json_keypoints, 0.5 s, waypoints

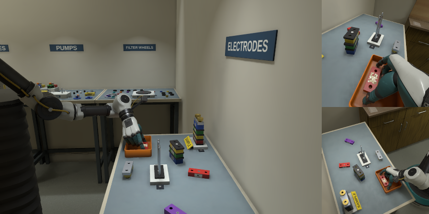R 553 -323 18, 37 -23 -90, -52 -85 0, 64, tips 15 -8 124, 15 98 125, 6 44 68, -10 40 59, -21 39 54. Base. Camera 110 -1108 432, 54 80 -26, 83 -56 0
{"arm": {"points": [508.6, -296.3, 126.1, 575.1, -287.5, 18.0, 531.5, -359.3, 18.0], "thumb": [15.1, -7.6, 124.4], "index": [14.8, 98.3, 125.0], "middle": [6.2, 44.4, 68.1], "ring": [-10.0, 40.5, 59.4], "little": [-21.4, 38.9, 54.0]}, "base": [0.0, 0.0, 0.000]}

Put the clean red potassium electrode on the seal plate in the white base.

{"arm": {"points": [510.2, -303.1, 169.3, 575.1, -293.3, 61.2, 536.8, -363.1, 61.2], "thumb": [15.0, -3.8, 124.6], "index": [14.8, 97.2, 125.2], "middle": [6.2, 43.4, 73.1], "ring": [-10.0, 41.2, 65.3], "little": [-20.6, 38.9, 58.4]}, "base": [-0.1, 0.0, 0.000]}
